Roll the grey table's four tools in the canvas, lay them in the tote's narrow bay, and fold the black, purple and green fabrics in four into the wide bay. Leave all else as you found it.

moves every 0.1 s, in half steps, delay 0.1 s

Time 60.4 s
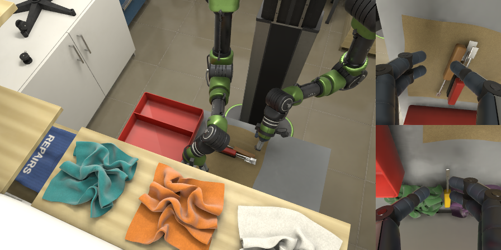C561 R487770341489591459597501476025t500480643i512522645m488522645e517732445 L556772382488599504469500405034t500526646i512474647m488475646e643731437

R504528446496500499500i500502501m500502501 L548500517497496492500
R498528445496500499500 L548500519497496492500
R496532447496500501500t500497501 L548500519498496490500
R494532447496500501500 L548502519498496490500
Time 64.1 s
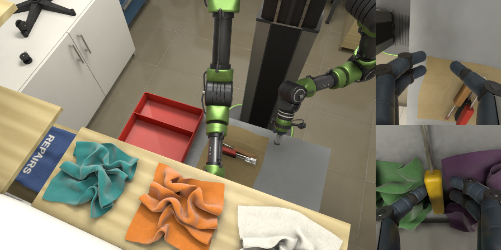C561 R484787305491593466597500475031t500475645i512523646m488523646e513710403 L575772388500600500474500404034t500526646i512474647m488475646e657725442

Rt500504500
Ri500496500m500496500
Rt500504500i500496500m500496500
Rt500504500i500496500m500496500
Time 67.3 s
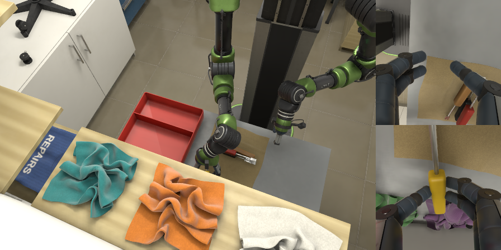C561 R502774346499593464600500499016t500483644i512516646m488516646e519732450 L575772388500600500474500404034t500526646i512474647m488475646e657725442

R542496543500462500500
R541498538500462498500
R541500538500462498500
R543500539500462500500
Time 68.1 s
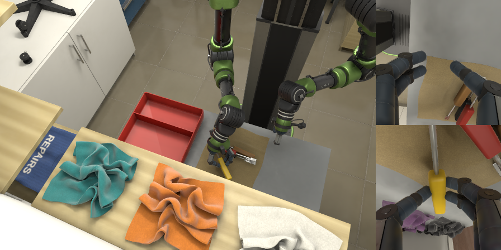C561 R517774359516594468590500544016t500483644i512516646m488516646e518734469 L575772388500600500474500404034t500526646i512474647m488475646e657725442

R541500538498460500500
R541500538500460500500
R541500536500462500500
R543500537500462498500
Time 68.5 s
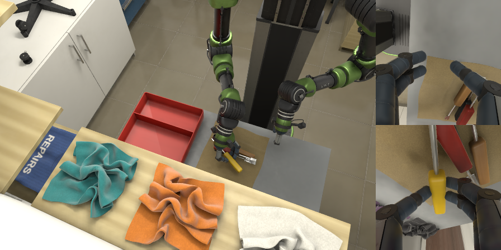C561 R525774366523593473576500565016t500483644i512516646m488516646e517733477 L575772388500600500474500404034t500526646i512474647m488475646e657725442

R543500539500462498500
R543500539500462500500
R541500538500462500500
R539500536500462500500
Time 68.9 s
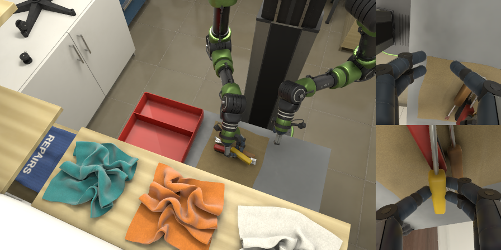C561 R533774373528594479559500580016t500483644i512516646m488516646e516732483 L575772388500600500474500404034t500526646i512474647m488475646e657725442

R534500531500468498500
R525500524500478498500
R514500512500488498500
hold
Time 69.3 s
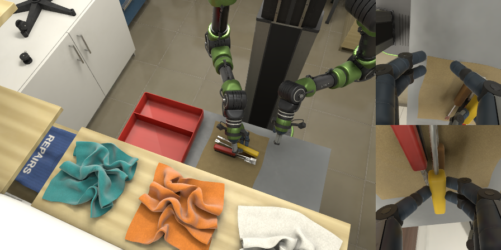C561 R539774378532593485544500590016t500483644i512516646m488516646e515731487 L575772389500600500474500404034t500526646i512474647m488475646e657725442

R502498502
hold
hold
R500504502500498500500
R498510502
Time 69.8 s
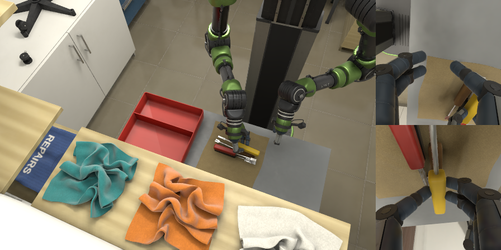C561 R539774378533593485543499590016t500483644i512516646m488516646e515731487 L575772389500600500474500404034t500526646i512474647m488475646e657725442

R498516502
R496520501498498500500
R498522502498496500500
R496522501
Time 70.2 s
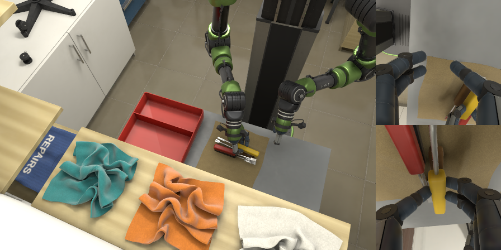C561 R539777378533593485541500591016t500483644i512516646m488516646e515731487 L575772389500600500474500404034t500526646i512474647m488475646e657725442

R498518502500496500500
R498514502t500515494i500488496m500488496
Rt500505499i500496499m500496499
Rt500499500i500501500m500501500
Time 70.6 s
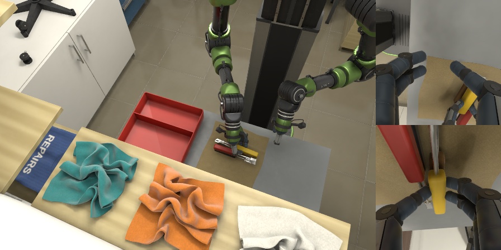C561 R538781378533593486540500592016t500483644i512516646m488516646e516731488 L575772389500600500474500404034t500526646i512474647m488475646e657725442

Rt500498500i500502500m500502500
Rt500497500i500503500m500503500
hold
Rt500498500
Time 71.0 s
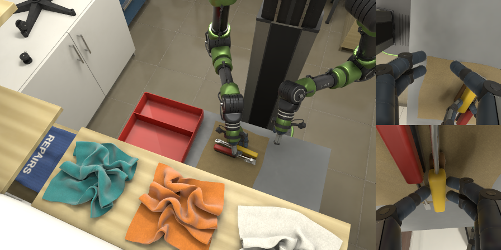C561 R538781378533593486540500592022t500480645i512519647m488519647e516731488 L575772389500600500474500404034t500526646i512474647m488475646e657725442

Ri500502500m500502500
hold
hold
hold
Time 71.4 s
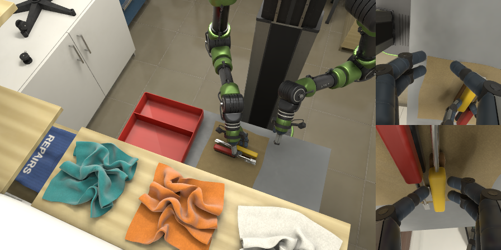C561 R538781378533593486540500592025t500478645i512521647m488521647e516731488 L575772389500600500474500404034t500526646i512474647m488475646e657725442

R498488502502500502500t500499500i500502500m500502500 L495502503t500499499i500501499
R495474505501500504500 L491504505t500499500i500502500m500501501
R491458509503500508500t500499500 L485508508500502500500i500501500
R487452518504500511500t500499501m500501500 L480510509500504500500m500501500
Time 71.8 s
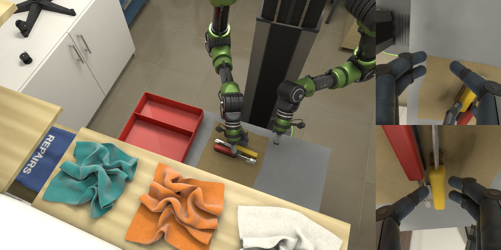C561 R538778379532594487540500592028t500478645i512523647m488522647e516731488 L574773389500600500474500404032t500525645i512476647m488476647e657725442

R481462532506498513500t500498501i500501500m500501500 L476512509500504500500
R475478543506498515500m500501500 L476512509500504500500
R470494552506498515500 L476512511500504500500
R469502556506500515500t500499500 L476512511500504500500
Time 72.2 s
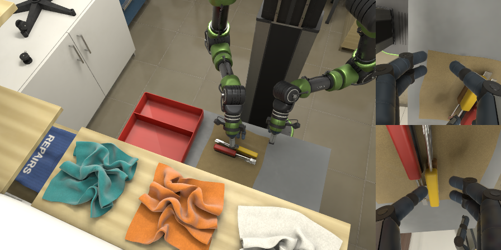C561 R534772384524597490539500592030t500476646i512524647m488523647e515730490 L570775390500600500471500404032t500525646i512476647m488477646e655727439

R469504556506500515500 L476514511500506500500
R471506556508500515500 L476514509
R471506556508498517500 L478514509500504500500
R471508556508498515500 L478512509500504500500
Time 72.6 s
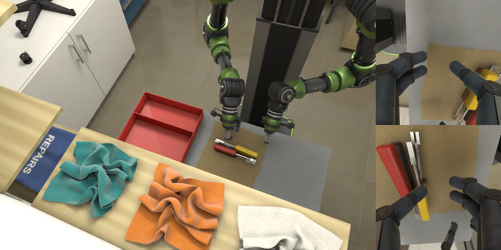C561 R528773394515599494539500592031t500475646i512524647m488523647e513727498 L566778392500600500468500405032t500525646i512476647m488477646e653728436

R472510554506498515500 L476512511500504500500
R472514554506498515500 L476512511500504500500
R477524549506498515500 L476512509500504500500
R481534544504498513500 L478512509500504500500
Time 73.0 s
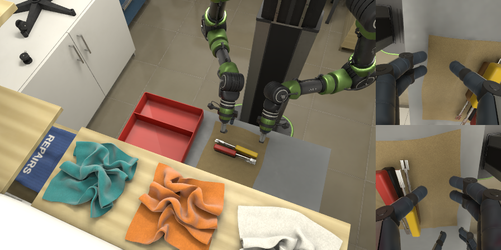C561 R523775404506600498538500593031t500475646i512524647m488523647e511724506 L562780394500600500466500406032t500525646i512476647m488477646e651729434

R489536531503498508500 L483510508500504502500
R495532521503498507500 L487508506
L493504503500502500500
R499508504
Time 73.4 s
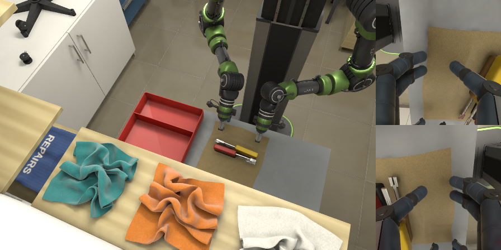C561 R521781410500600500537500593031t500475646i512524647m488524647e509721510 L559782395500600500464500407032t500525646i512476647m488477646e649730432

hold
L500500500
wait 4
R502500498
hold
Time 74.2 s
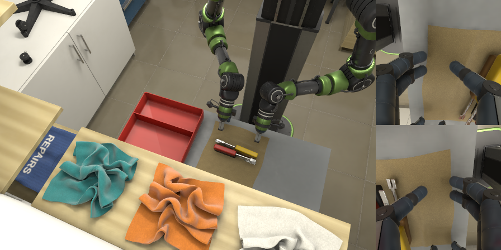C561 R521782410500600500536500593031t500475646i512524647m488524647e508721510 L559782395500600500464500407032t500525646i512476647m488477646e648730432

hold
hold
R502506502i500499500m500499500 L500506502t500499500i500501500
R501512504t500504499i500496499m500497499 L502512502t500495498i500504499m500503499
R503522508t500502500i500498500m500498500 L501520504t500498500i500503500m500502500
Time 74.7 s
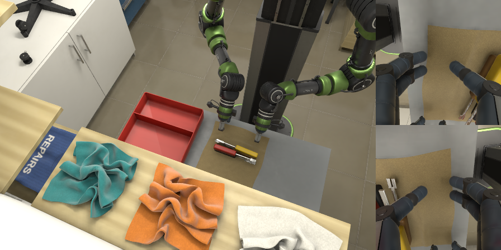C561 R521782410500600500536500593031t500475646i512524647m488523647e508721510 L559782395500600500464500407032t500525646i512476647m488477646e648730432

R503526508t500505499i500496499m500496499 L503526505t500495498i500504499m500504499
R503524508t500499500i500501500m500501500 L503526505t500501501i500500501m500500501
R503518507t500499500i500501500m500501500 L501520504
R501512504m500501501 L502514502i500499500m500499501
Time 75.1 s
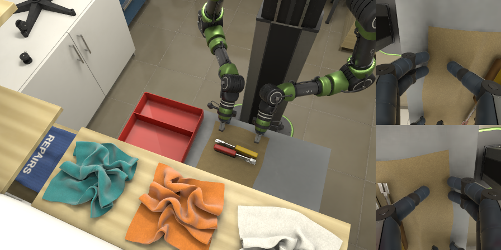C561 R522786411500600500536500593025t500479645i512521646m488521646e507721510 L559786396500600500464500407024t500521644i512479646m488479646e649730432

R502510502 L502510502
R500508500 L502508500
R500508500 L500506500
L500504500
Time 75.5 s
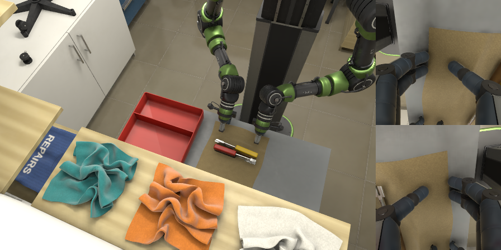C561 R522788411500600500536500593027t500477645i512522646m488522647e507721510 L559788396500600500464500407027t500523646i512479646m488478647e649730432

hold
hold
R500502498t500501500i500499500m500498499 L500504498t500498500i500501500m500502500
R499502496t500507498i500495499m500493498 L499504496t500493498i500505499m500506498
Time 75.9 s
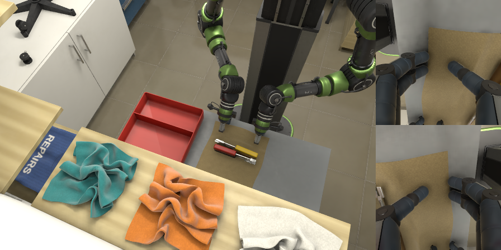C561 R522789411500600500536500593027t500477645i512522646m488522647e507721510 L559789396500600500464500407027t500522645i512478646m488478647e649729432

R499502494t500513495i500490497m500489496 L499504496t500487495i500510497m500511496
R499502494t500519492i500484495m500484495 L499502496t500486495i500511497m500511497
R499500494t500517493i500486495m500486495 L499500494t500484493i500513496m500513496
R499498496t500509498i500492498m500492498 L497498493t500487495i500511497m500511497
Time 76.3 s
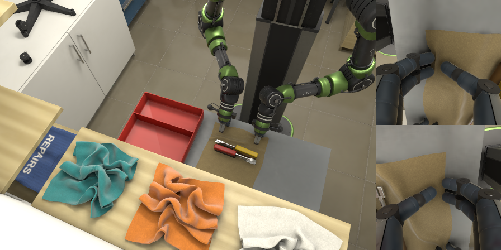C561 R522789410500600500536500593001t500492639i512511643m488509643e507721510 L559789395500600500464500407005t500510641i512488644m488488644e648730432

R497498493t500490507i500506504m500506504 L497500493t500490496i500509497m500509497
R497500493t500491508i500505505m500505505 L497500493i500507498m500507498
R497500493t500494506i500503504m500503504 L499500494t500494498i500506498m500507498
R499500494t500501502i500498502m500499502 L499500494i500506498
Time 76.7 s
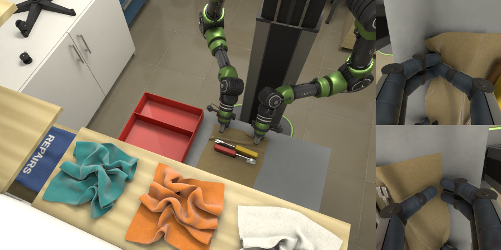C561 R521789409500600500536500593005t500489644i512512646m488511646e509722509 L558789394500600500464500407000t500502638i512495642m488495642e647730432

R499502496t500503501i500496500m500496500 L499500494t500494498i500506498m500507498
R499502496t500504501i500495500m500495500 Lt500493498i500507498
Rt500504501i500494500m500495500 Lm500508497
Rt500504500i500495500m500495500 Lt500492497i500508497
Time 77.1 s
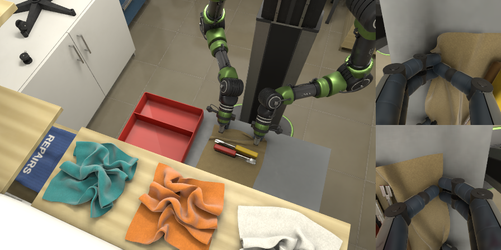C561 R521789408500600500536500593000t500493645i512508647m488507647e509722508 L558789393500600500464500407000t500501639i512495643m488495643e647730433

Rt500505500i500494500m500494500 Lt500492496m500509496
Rt500503499i500497499m500497499 Lt500491496i500509496
Rt500511495i500491496m500491496 Lm500510496
Rt500519489i500485492m500484492
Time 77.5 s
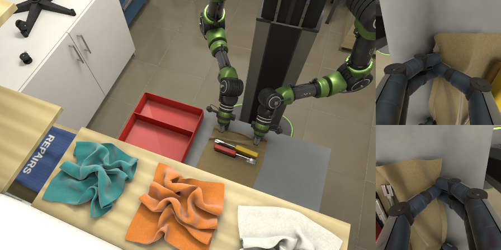C561 R521788408500600500536500593000t500495646i512504647m488505648e510723508 L558789393500600500464500407000t500501640i512496643m488496643e647730433

Rt500522487i500482491m500482491 Li500509496
Rm500482491 Lt500491495
Li500510496
L500500498
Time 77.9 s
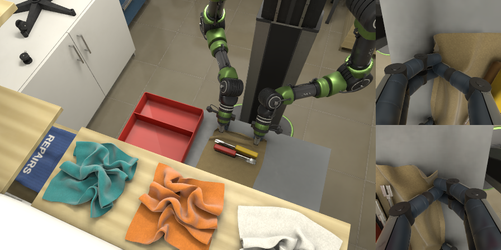C561 R521789408500600500536500593000t500499644i512502646m488503647e510723508 L558789393500600500464500407000t500501640i512496644m488496644e647730433

Ri500485492
Lm500510495
Lt500490495
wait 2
R500500502 L502498500m500511495
R500496500 L500494498
R498490498 L500488498i500510495
